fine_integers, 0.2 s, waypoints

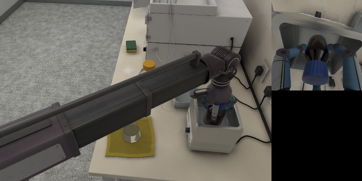R 720 469 155, 15 -1 -99, 29 95 3, 65, tips 0 -39 146, 34 20 146, -37 21 146. Camera 466 -85 804, -7 70 -71, 100 10 0
71955,46931,15544,4499,29568,180,6507,0,-3913,14613,3401,2014,14619,-3727,2135,14646

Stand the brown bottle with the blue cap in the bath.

71901,46915,15531,4653,29543,164,6679,0,-4064,14615,3449,2041,14608,-3772,2152,14637
